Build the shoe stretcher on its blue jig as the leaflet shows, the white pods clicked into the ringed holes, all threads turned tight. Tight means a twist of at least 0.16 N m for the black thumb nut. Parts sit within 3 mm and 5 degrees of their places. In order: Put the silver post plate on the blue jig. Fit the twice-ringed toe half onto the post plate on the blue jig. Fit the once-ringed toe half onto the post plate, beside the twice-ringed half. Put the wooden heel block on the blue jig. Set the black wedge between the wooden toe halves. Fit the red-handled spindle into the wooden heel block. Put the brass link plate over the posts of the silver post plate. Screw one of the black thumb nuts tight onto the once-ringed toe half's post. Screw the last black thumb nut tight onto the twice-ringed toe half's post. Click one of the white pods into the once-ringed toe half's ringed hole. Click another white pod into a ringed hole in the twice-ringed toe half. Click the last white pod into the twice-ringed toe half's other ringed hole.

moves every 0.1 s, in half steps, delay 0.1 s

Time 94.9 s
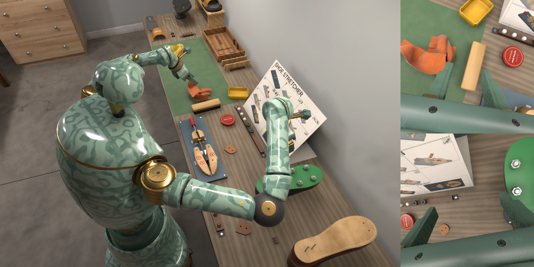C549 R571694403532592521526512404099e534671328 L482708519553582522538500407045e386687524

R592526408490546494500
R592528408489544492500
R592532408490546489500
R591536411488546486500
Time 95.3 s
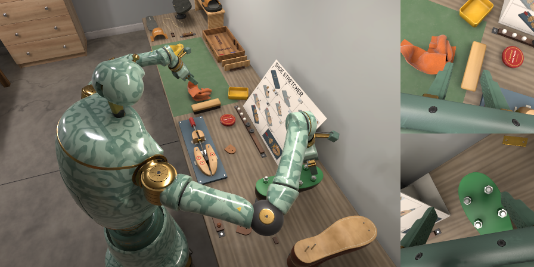C549 R589699386540592504497506400102e533672324 L482708519553582522538500407045e386687524

R589540412487544484500
R587544416489544483500
R581546421490540481500
R570546431490534481500
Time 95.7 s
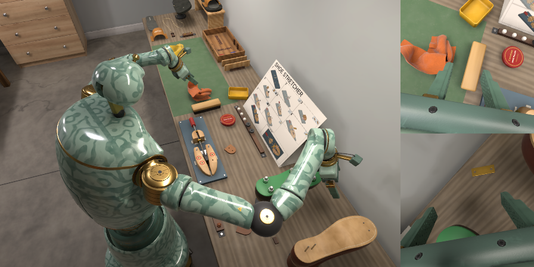C549 R608708366547587482464500407102e533675325 L482708519553582522538500407045e386687524

R547536452493524486500
R525526475495512491500
R511514492497504495500
hold
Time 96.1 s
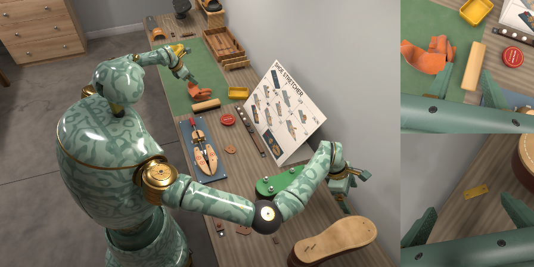C549 R617715357550581470450499414102e534679327 L482708519553582522538500407045e386687524

hold
hold
R503514494
R509532486
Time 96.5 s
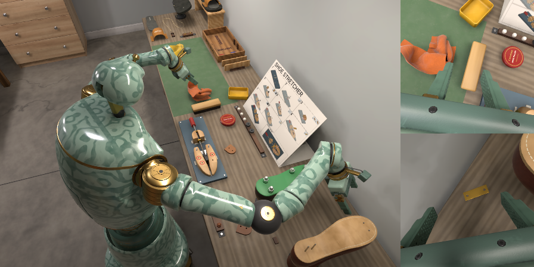C549 R617716357551581470450500414102e534679328 L482708519553582522538500407045e386687524

R516546478
R522554477
R524558476501500497500
R524560476
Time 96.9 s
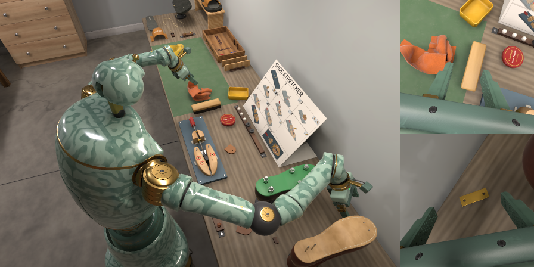C549 R621727353550581470449500414102e533682328 L482708519553582522538500407045e386687524

R524560476
R524556476500500500500
R519548481
R515536485
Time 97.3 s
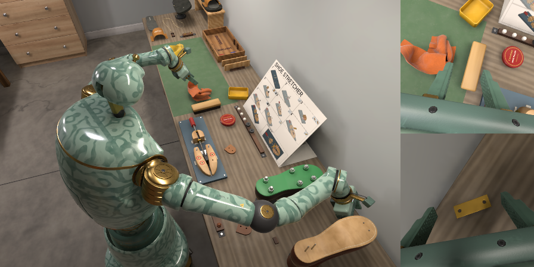C549 R627740347550581470449500414102e534687332 L482708519553582522538500407045e386687524

R508518494
hold
hold
hold
R499500498
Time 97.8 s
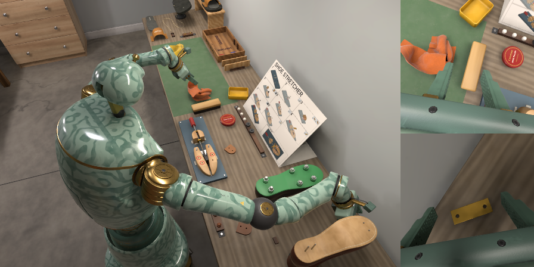C549 R628743346551581470449500414102e534689334 L482708519553582522538500407045e386687524

R499508498500500500493
R498522501500498500500
R498532501500496500500
R499536498
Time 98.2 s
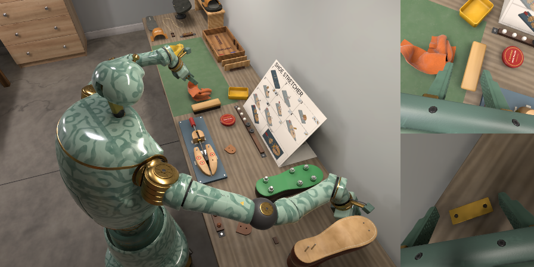C549 R628747346551581471450500413095e534690335 L482708519553582522538500407045e386687524

R499528498
R500516500
R498508501
hold
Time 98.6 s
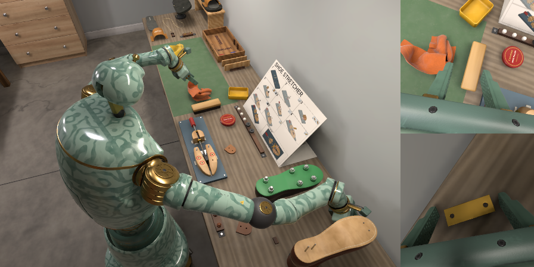C549 R628752346551581471451500413095e534692337 L482708519553582522538500407045e386687524

hold
R499502498500500500460
R499502498502500499460
R500502500503500501460
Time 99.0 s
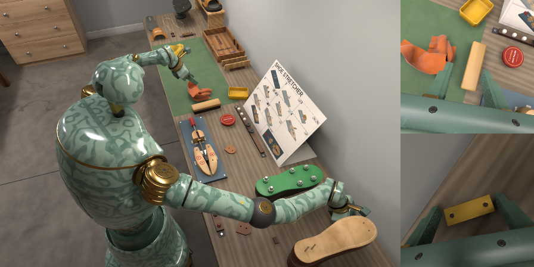C549 R628752346552581471451500413077e533692336 L481708519553582522538500407045e386687524

R500502500501500502490
R500502500500500500490
R500502500502500499490
hold
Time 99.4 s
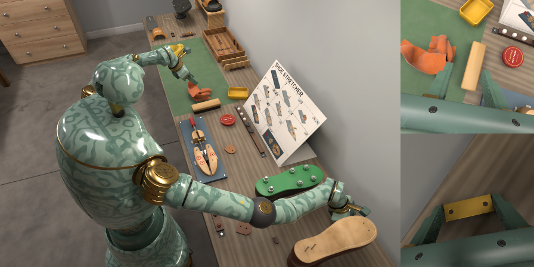C549 R628752346551581471451500413077e534692337 L481708519553582522538500407045e386687524

hold
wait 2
R499486498
R497468499
R495446503
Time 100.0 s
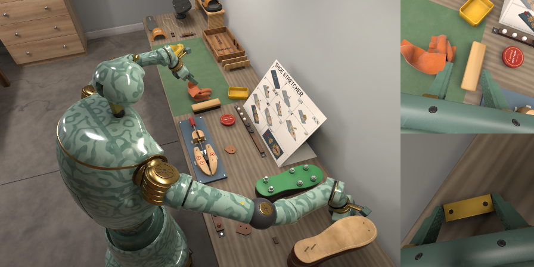C549 R628750346551581471451500413077e534692336 L482708519553582522538500407045e386687524

R489434508
R480432517e502470474
R475434522e501470477
R473434526
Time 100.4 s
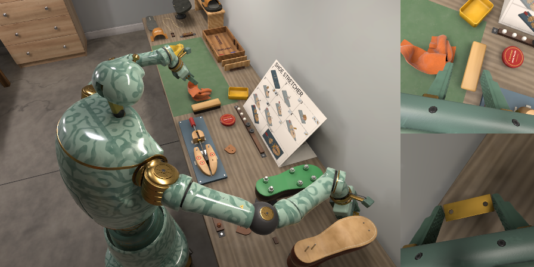C549 R625737349552581472451500413077e533687330 L482708519553582522538500407045e386687524

R471434527
R471434527
R474436523
R478446518
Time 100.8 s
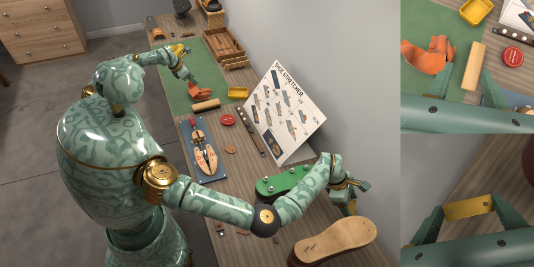C549 R618721355552581472451500413077e533681326 L482708519553582522538500407045e386687524

R483460516
R491480509
hold
hold
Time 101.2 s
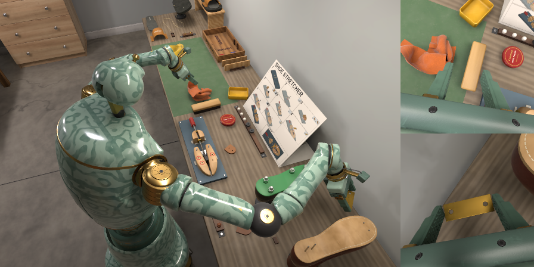C549 R616716357551581471451500413077e533679326 L482708519553582522538500407045e386687524

R490490507501496502500
R478480518503488501500
R461464537505478502500
R445450550506468503500
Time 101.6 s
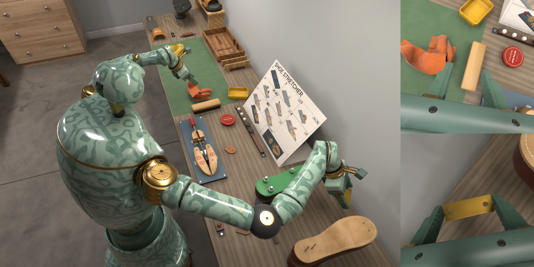C549 R613713360553581476457501410077e533679324 L482708519553582522538500407045e386687524

R430442564506460503500
R420442572506454503500
R413448575504450503500
R409460575499448503500
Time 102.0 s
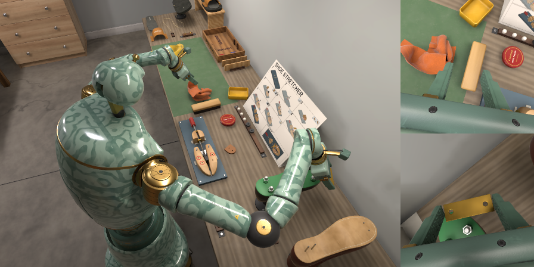C549 R598701374556583496487505401077e530676318 L482708519553582522538500407045e386687524

R402476576496446502500e496488493
R398490577492444502500e499490498
R396506573489442501500
R395520571488442502500
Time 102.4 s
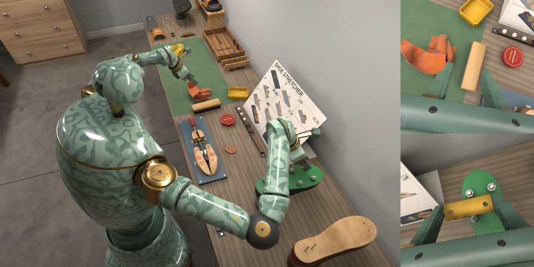C549 R577697391553584515527500404077e529674316 L482708519553582522538500407045e386687524

R396532569488442504500
R397538566488444504500
R398544563490444503500
R398548563495444503500
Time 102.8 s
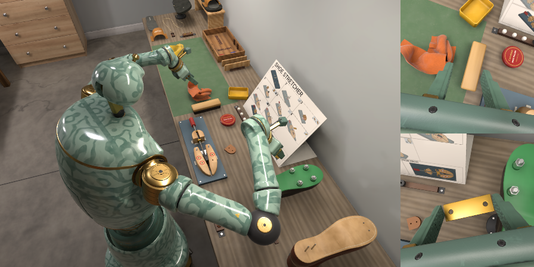C549 R551706407540587529569492428077e531677321 L482708519553582522538500407045e386687524

R399550562499446503500
R399554562502448504500
R399556562506448503500
R401554561512450505500
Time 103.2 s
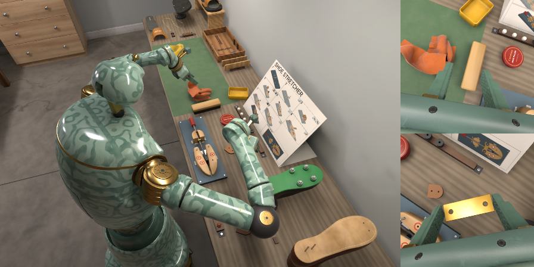C549 R533716419527587541589494455077e533683326 L482708519553582522538500407045e386687524

R407550556516454505500
R420546549517460502500
R442532535514472501500
R464520521510484502500
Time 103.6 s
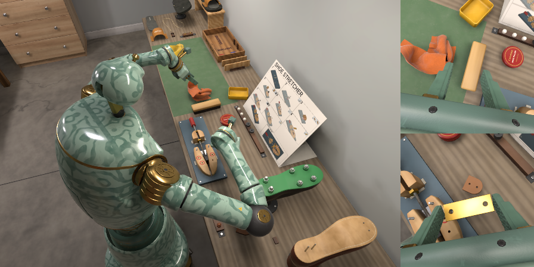C549 R514726430509583556599499485077e532694332 L482708519553582522538500407045e386687524

R482510509
R495502503
R498498501500498500500
hold
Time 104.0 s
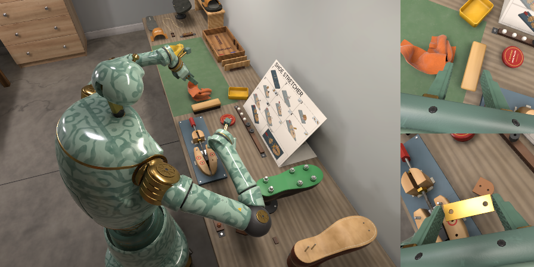C549 R511728432506581559600500491077e531698333 L482708519553582522538500407045e386687524

hold
B500500499
B500502492
B501505479
R499500498 B502509465
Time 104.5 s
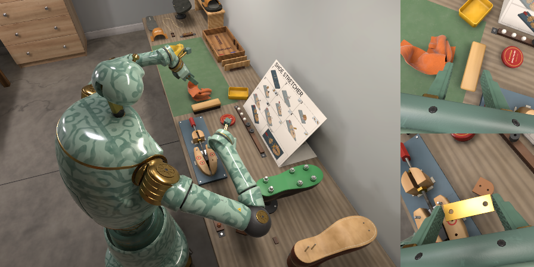C549 R511728432506581559599500490077e530698332 L483708519554582521537500407045e387687525

B503512452
B504514441
B505516434
B505517429
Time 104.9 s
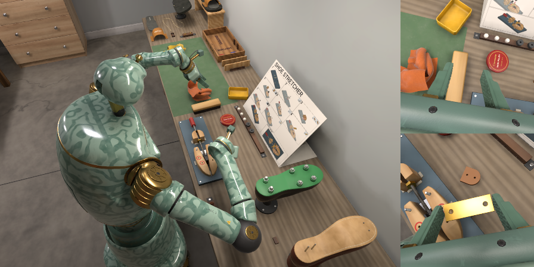C549 R515728421514581557597500476077e520698319 L498708511556582514524500403045e405687530

B505517428
B505517431
B504515438
B504513447
